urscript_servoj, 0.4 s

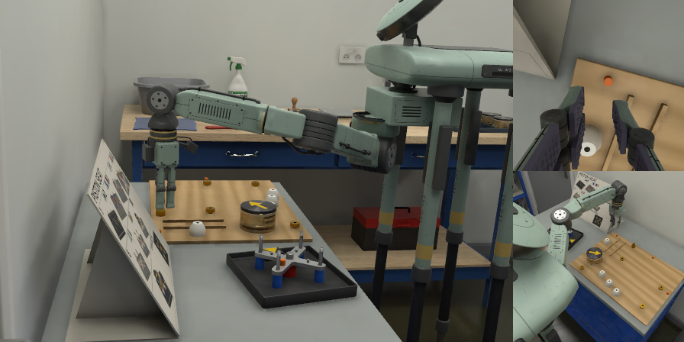R joints -51 107 89 67 -105 -98 -32, 819 173 955, 0 0 -100, 26 -96 0, 25. Torso joints 618. Base. Camera 874 1636 1415, -18 -95 -25, -98 18 5
servoj([-0.8858, 1.8686, 1.5495, 1.1608, -1.8374, -1.7116, -0.5629])
rq_move(202)
set_torso([0.618])
set_base([0.000, 0.000, 0.0000])

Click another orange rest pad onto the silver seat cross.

servoj([-0.8668, 1.8052, 1.5682, 1.1828, -1.7918, -1.6628, -0.5879])
